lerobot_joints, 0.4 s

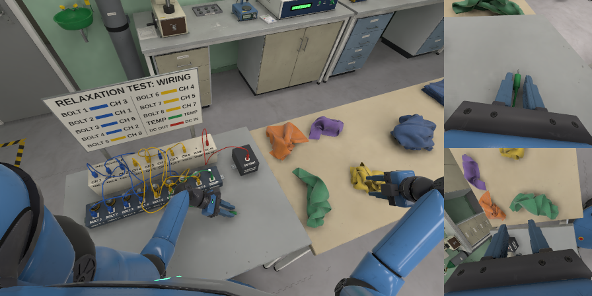R joints 31 14 112 26 -106 -131, 527 -376 1125, 47 21 -86, -80 -31 -51, 40. L joints 5 -1 72 57 -78 75, 421 64 873, 9 -81 -57, -99 -11 0, 23. Torso joints 838. Base. Head 15 54. Camera 102 18 1755, 57 15 -81, 25 -97 0
{"right_j1.pos": 31.2, "right_j2.pos": 13.9, "right_j3.pos": 112.5, "right_j4.pos": 26.2, "right_j5.pos": -106.0, "right_j6.pos": -131.2, "right_grip.pos": 42, "left_j1.pos": 5.3, "left_j2.pos": -0.7, "left_j3.pos": 71.9, "left_j4.pos": 56.6, "left_j5.pos": -78.4, "left_j6.pos": 75.3, "left_grip.pos": 25, "t1.pos": 837.8, "forward.pos": 0.0, "left.pos": 0.0, "turn_left.pos": 0.0, "pan.pos": 14.6, "tilt.pos": 53.6}

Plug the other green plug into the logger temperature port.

{"right_j1.pos": 31.2, "right_j2.pos": 13.9, "right_j3.pos": 112.4, "right_j4.pos": 26.2, "right_j5.pos": -106.0, "right_j6.pos": -131.3, "right_grip.pos": 42, "left_j1.pos": 4.6, "left_j2.pos": -0.7, "left_j3.pos": 71.3, "left_j4.pos": 57.0, "left_j5.pos": -77.1, "left_j6.pos": 75.4, "left_grip.pos": 0, "t1.pos": 837.8, "forward.pos": -0.1, "left.pos": -0.1, "turn_left.pos": 0.0, "pan.pos": 14.6, "tilt.pos": 53.6}
